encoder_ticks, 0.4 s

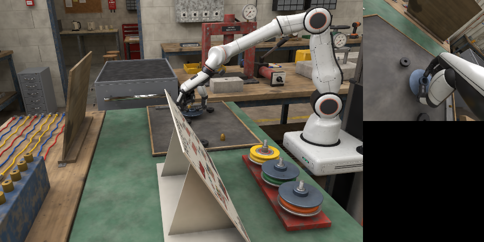R joints 23 8 108 15 37 -47, 631 -164 33, -1 1 -100, 100 -3 -1, 15, tips 24 42 154, 24 92 156, 9 64 90, -14 60 80, -31 59 73. Torso joints 347. Base. Camera 854 1090 501, -12 -92 -37, -99 14 -3
2305,2142,3275,2217,2466,1510,15,24,42,154,24,92,156,9,64,90,-14,60,80,-31,59,73,347,0,0,2048

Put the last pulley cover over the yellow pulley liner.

2218,2039,3321,2095,2498,1676,0,25,50,151,26,83,153,9,63,90,-14,60,80,-30,59,72,347,0,0,2048
